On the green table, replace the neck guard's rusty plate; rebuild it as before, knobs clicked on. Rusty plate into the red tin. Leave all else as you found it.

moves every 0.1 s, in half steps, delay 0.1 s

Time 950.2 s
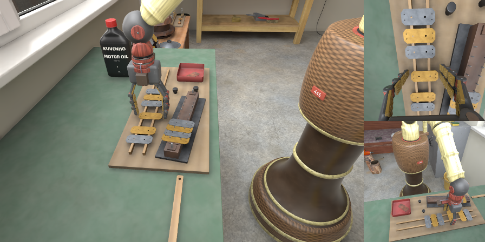C541 R470616401500600499600500491089e555484413

R502494499500500500486
hold
hold
R502498501
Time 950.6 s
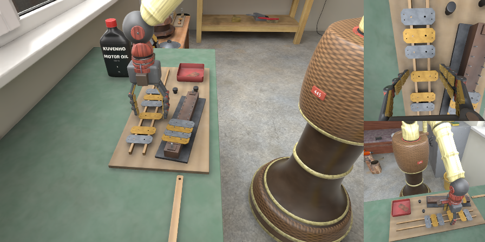C541 R470616401500600499600500491087e555484412

hold
hold
hold
hold
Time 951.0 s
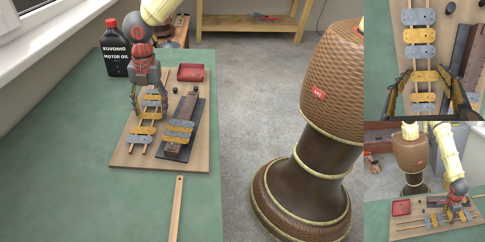C541 R470616401500600499600500491079e555484413

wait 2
R504482501
R510464497
R525440491498504501500
R547432481498508501500
R573446472496512501500
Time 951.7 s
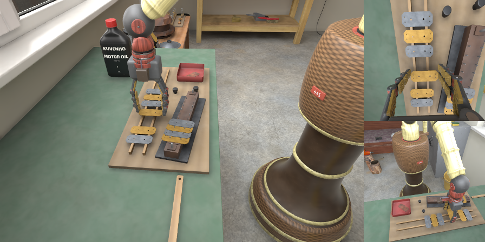C541 R472610401500600499600500490079e557478412

R591468462496512499500
R593488462496514499500
R582494467496512499500
R565498474496510499500
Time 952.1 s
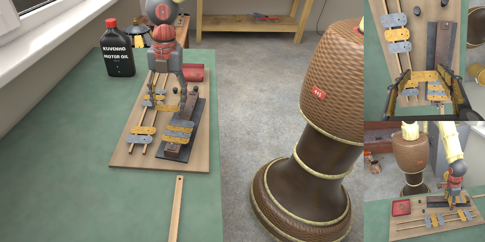C541 R488603394498600496598501482079e567463410

R549500482498508499500
R527508493498504499500
R512516497
R504520501
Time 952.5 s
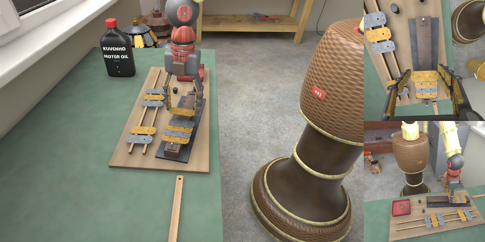C541 R498603390498600495597501476079e571458408

R502514501
R502504501
hold
R502496501
